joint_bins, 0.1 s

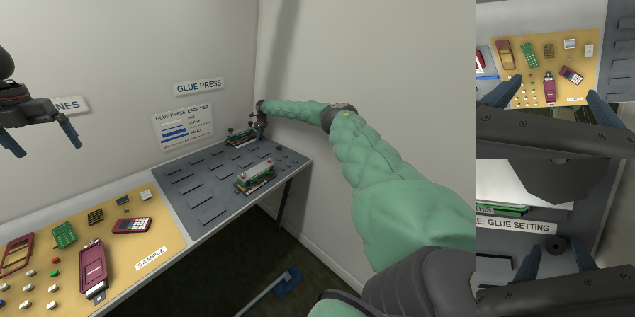R joints 93 41 -109 50 103 -78 -30, 1000 -550 26, 0 0 -100, 60 -80 0, 51. L joints 109 59 -89 114 106 -101 56, 677 299 322, 0 0 -100, 0 -100 0, 110. Torso joints 580. Base. Camera 145 -34 552, 75 -31 -59, -38 -92 0

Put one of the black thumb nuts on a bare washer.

127 128 128 127 128 128 128 117 128 128 128 128 128 128 128 255 128 128 128 128
